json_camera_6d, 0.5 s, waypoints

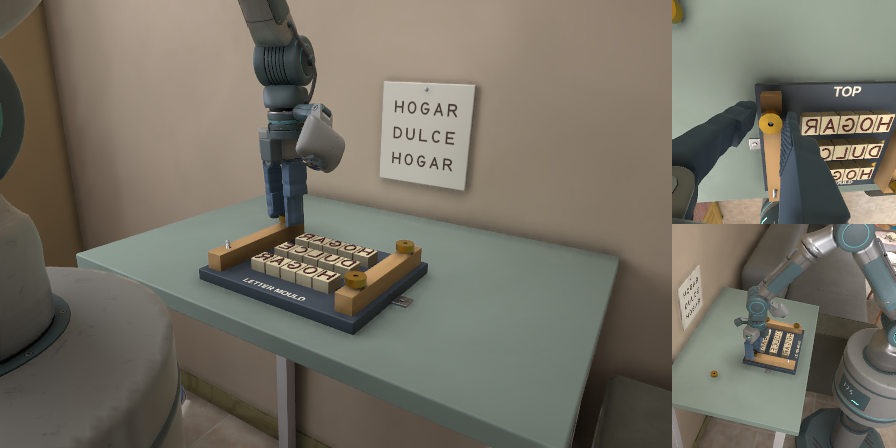R -72 -11 812, 3 96 27, 63 20 -75, 35. Base. Camera 311, 2 -95 -32
{"arm": {"position": [-0.072, -0.011, 0.812], "rotation": [0.774, -0.192, 0.603, 0.632, 0.196, -0.750], "gripper": 0.035}, "base": [0.000, 0.000, 0.000]}

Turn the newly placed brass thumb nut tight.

{"arm": {"position": [-0.072, -0.012, 0.816], "rotation": [0.608, -0.254, 0.752, 0.793, 0.136, -0.594], "gripper": 0.015}, "base": [0.000, 0.000, 0.000]}
